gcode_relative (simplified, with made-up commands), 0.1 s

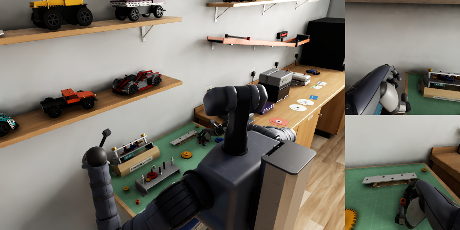R 553 -402 3, 24 53 -81, 91 -41 0, 15, tips 17 26 106, 17 68 107, 7 43 74, -10 40 66, -22 39 59. L 560 226 192, 26 -55 -79, -91 -42 0, 22, tips 16 -21 106, 17 -72 108, 6 -43 74, -10 -41 66, -21 -39 59. Base. Camera -296 554 848, 67 -59 -45, -67 -75 -3

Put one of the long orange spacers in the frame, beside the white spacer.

T1 G91 G1 X0.0 Y0.0 Z0.0 A0.0 B0.0 C0.0 S10.8
T1 M100 (thumb) 0.0 4.0 0.1
T1 M100 (index) 0.1 -4.9 0.0
T2 G91 G1 X0.0 Y0.0 Z0.0 A0.0 B0.0 C0.0 S22.0
